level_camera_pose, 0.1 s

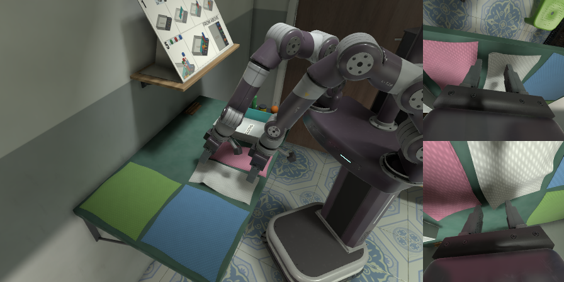R -28 664 715, -40 91 13, -46 -8 -88, 50. L 144 668 619, -22 97 2, -47 -9 -88, 50. Base. Camera 704, -1 64 77, 100 1 0
R493666429460591513454492412050 L536667405478597502453491412050 B500500500

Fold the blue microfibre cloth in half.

R494663429460591513454492412050 L537665405478597502453491412050
